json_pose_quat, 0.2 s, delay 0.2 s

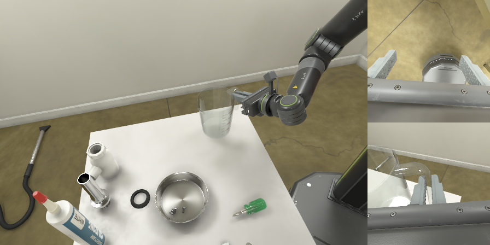R 166 -551 123, -31 -89 -34, -94 33 -1, 9. L 641 234 108, 0 0 -100, 0 -100 0, 110. Camera 734 -317 640, -52 -45 -73, -57 81 -9
{"right": {"position": [0.166, -0.551, 0.123], "rotation": [0.466, 0.472, -0.669, 0.336], "gripper": 0.009}, "left": {"position": [0.641, 0.234, 0.108], "rotation": [0.001, -1.000, 0.000, 0.001], "gripper": 0.110}}

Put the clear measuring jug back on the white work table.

{"right": {"position": [0.166, -0.548, 0.099], "rotation": [0.463, 0.457, -0.680, 0.339], "gripper": 0.000}, "left": {"rotation": [0.000, -1.000, 0.000, 0.000]}}
